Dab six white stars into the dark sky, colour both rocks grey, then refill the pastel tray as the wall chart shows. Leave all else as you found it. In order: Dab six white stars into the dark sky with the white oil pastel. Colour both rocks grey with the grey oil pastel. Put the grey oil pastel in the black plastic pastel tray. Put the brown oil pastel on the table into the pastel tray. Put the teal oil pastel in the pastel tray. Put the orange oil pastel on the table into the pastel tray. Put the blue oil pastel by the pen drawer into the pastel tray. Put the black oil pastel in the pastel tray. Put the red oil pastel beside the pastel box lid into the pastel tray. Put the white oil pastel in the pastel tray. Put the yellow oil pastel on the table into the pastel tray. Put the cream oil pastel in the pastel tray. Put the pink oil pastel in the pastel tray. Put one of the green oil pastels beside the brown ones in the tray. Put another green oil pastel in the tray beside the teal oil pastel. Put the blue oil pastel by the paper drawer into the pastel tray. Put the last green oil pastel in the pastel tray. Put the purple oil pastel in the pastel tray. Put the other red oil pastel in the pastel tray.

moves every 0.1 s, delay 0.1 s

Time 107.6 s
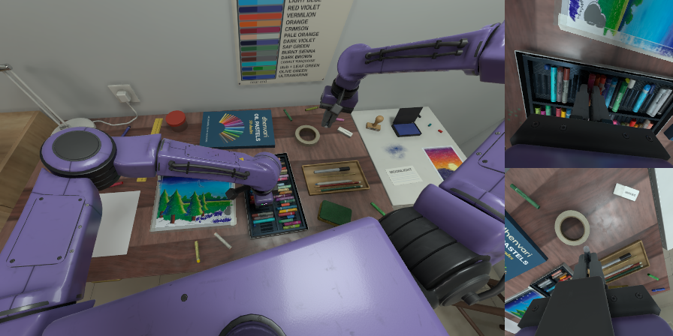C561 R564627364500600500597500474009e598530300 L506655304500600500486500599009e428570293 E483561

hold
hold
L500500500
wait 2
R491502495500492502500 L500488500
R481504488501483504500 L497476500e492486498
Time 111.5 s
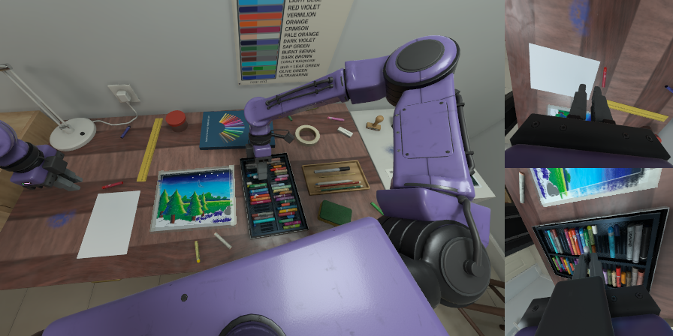C561 R508647323507588453487547587009e571552325 L372626306500600500486500599014e366566223 E483561

R500518500
R500516500
R500513500
R500509500
R500505500
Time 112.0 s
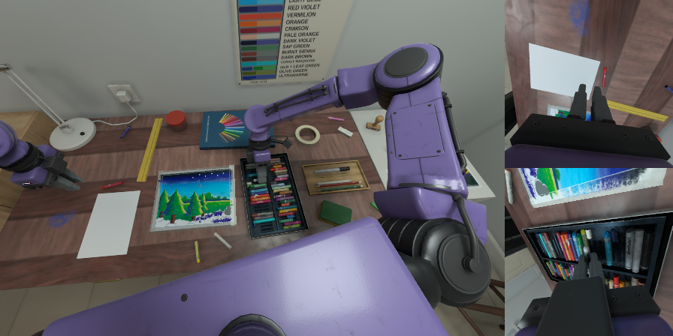C561 R508654322507588453487547587009e569556327 L372626306500600500486500599014e366566223 E483561

hold
hold
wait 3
R500500500500500500510
R500500500500500500508
hold
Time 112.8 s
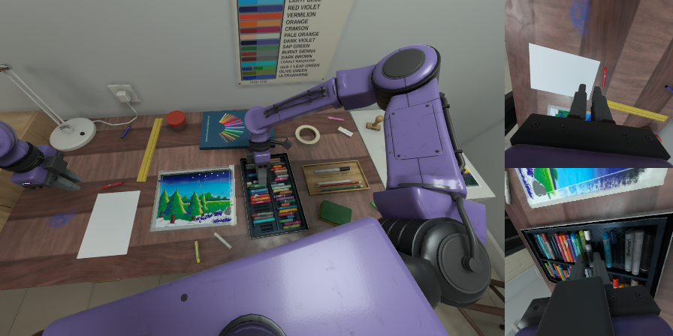C561 R508655323507588453487547587018e568557327 L372626306500600500486500599014e366566223 E483561

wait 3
R500489500503500501500
R498478499507499502500
R488466491515490505500e508471491
R475462478520479509540
R461470462519466512540
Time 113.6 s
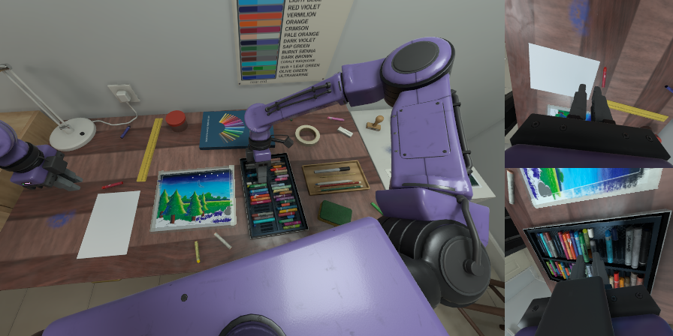C561 R507650322506591459485541590017e570552325 L372626306500600500486500599014e366566222 E483561

R451482451514457513534
R445493443507451513500e452499504
R443498440503449513500e447509505
R442500437500448513500e444517504
R442500436498448513500e443522502
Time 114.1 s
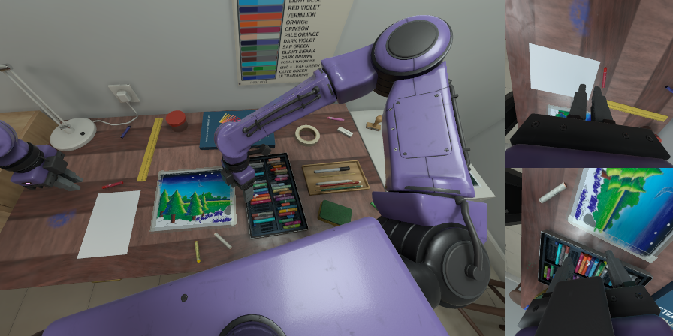C561 R491642307506598480439520577062e558546325 L372627307500600500486500599014e366566223 E483561

R442500435496447513500e440527498
R443500436494448512500e440531494
R447500441493451510500e444532491
R453500448493457509500e449532488
R464499459494467507500
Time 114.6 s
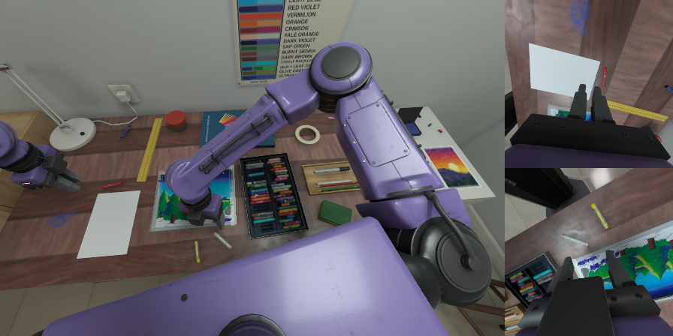C561 R466642280505598479401507510062e534555324 L372626306500600500486500599014e366566223 E483561

R475499470495477505500
R486500483497487503500
R493500492
hold
hold
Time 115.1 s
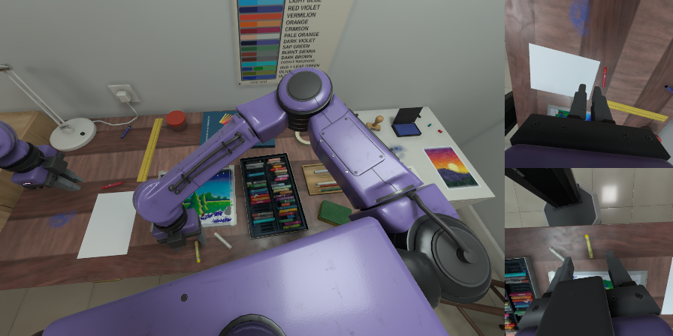C561 R456642268506597475403500477062e523563320 L372627307500600500486500599014e366566223 E483561

hold
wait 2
R502511495500498500465
R504522489
R505534485500497500500
R504539485500497500500e490524496
